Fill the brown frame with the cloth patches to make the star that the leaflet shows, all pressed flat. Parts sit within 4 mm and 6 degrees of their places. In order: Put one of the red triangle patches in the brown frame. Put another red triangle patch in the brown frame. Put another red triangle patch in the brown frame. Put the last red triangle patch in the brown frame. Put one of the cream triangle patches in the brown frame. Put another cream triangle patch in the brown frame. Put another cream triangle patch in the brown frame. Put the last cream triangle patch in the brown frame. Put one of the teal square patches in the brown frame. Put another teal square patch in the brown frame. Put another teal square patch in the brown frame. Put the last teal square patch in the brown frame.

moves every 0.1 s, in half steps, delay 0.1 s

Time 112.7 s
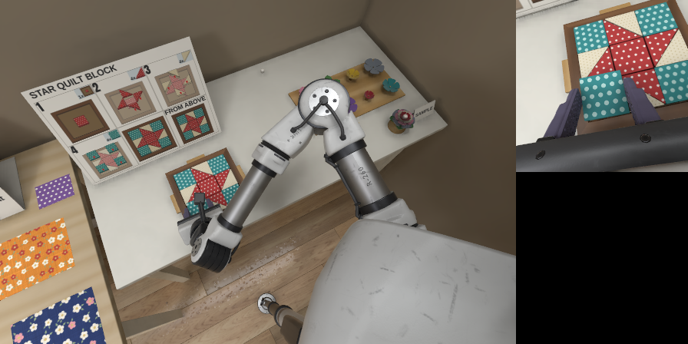C567 R460689301470573562590500544053e531609328

hold
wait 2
R500500500
R500502500500500500504
R502506500
R504512499
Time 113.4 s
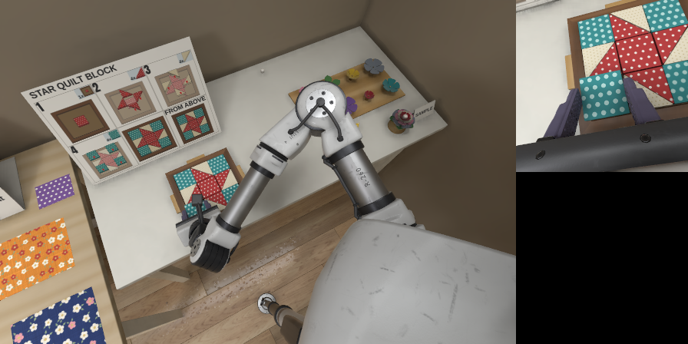C567 R458691300469573560589500546053e530610328

R502514498
R500514500
R501512504
R501510504500500500510
R502504502500500500508
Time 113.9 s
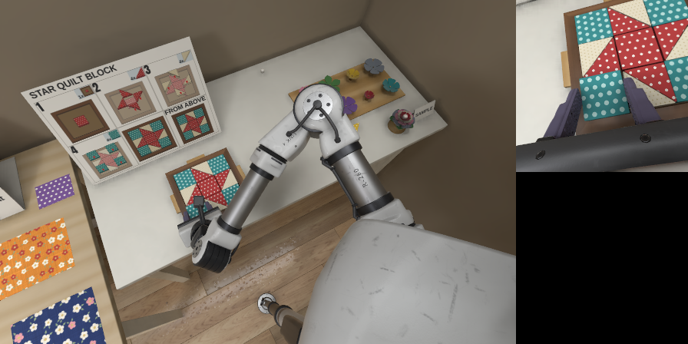C567 R458694301469573560589500547053e529613328

hold
hold
hold
hold
hold
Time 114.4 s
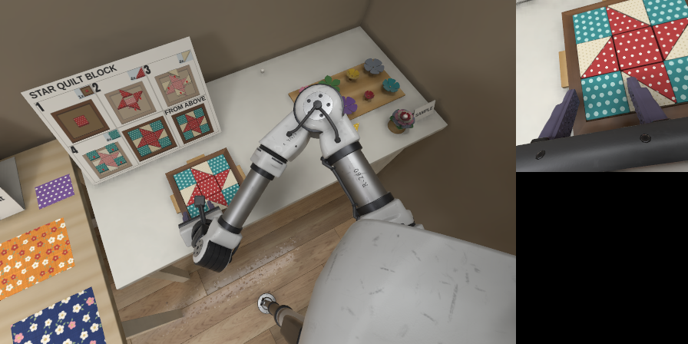C567 R459695301469573560589500546061e530613329

hold
R498496502500500500467
R495492503
R495492503
R498498502
R500508500
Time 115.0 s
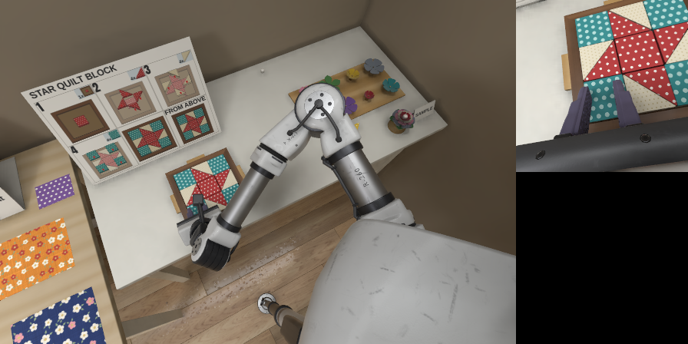C567 R458693301468573560589500546028e530612329

R502516500
hold
R500504500
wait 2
R502488500500500500540e502484498
R504470503500500500540
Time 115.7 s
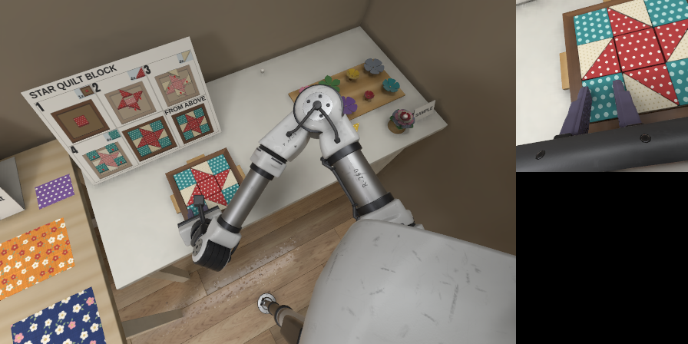C567 R458695301468573560589500546028e530613329

R509446508500500500540
R518432511500500500540
R527422519500500500540
R534418524500500500540e569460514
R534428524500500500540e568484518
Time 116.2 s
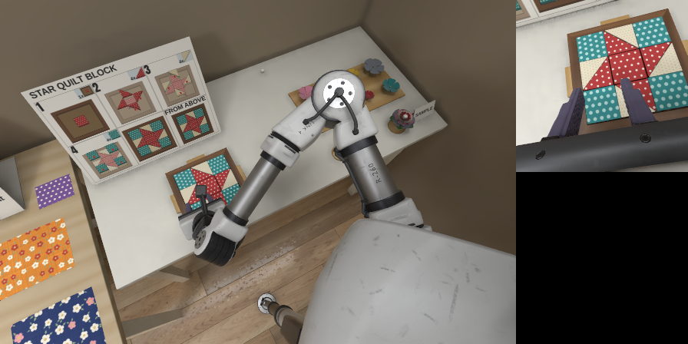C567 R462681304468573560588500547054e538603330

R531444520500500500540e558490514
R524464516500500500528
R518480513
R511492508
hold
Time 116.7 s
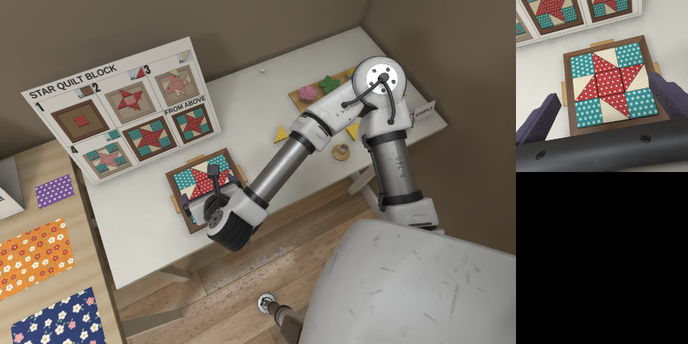C567 R469668309468573560588500547110e552599333

hold
hold
hold
hold
hold
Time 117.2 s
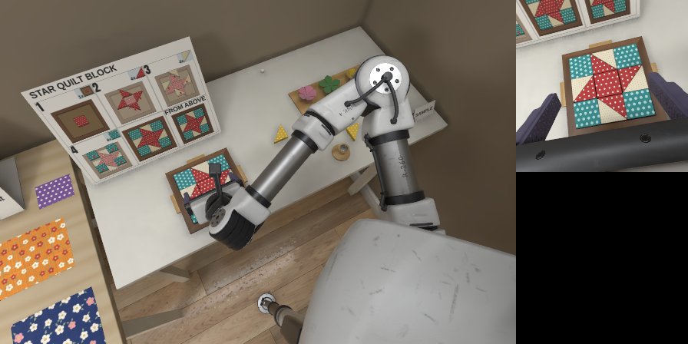C567 R470667309468573560588500547110e552599333

hold
hold
hold
hold
hold
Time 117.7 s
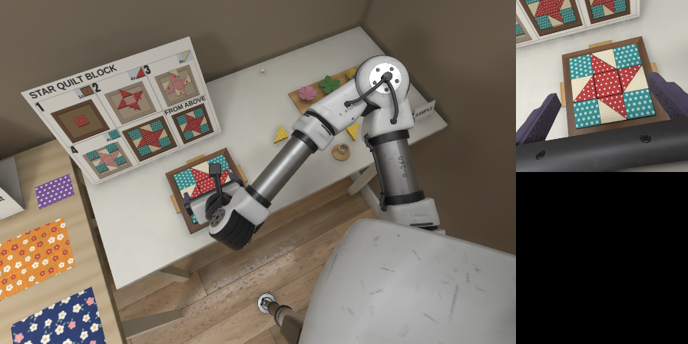C567 R470668309468573560588500547110e552599333

done
